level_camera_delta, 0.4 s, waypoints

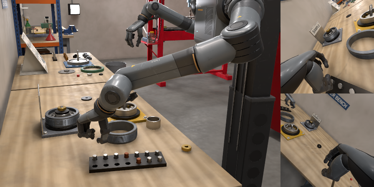R -31 225 1639, 0 100 1, -89 0 -47, 17, tips 17 30 124, 25 63 125, 6 63 125, -13 40 67. L -145 425 833, -1 100 1, 84 2 -55, 10, tips 18 -28 107, 26 -65 109, 6 -44 75, -13 -40 67. Camera 492, 0 30 95, 100 0 0

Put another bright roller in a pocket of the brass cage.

R500500500500500500499t501500500i500500500r500500500 L497523481499503499501t500500500i500500500m500500500r500500500
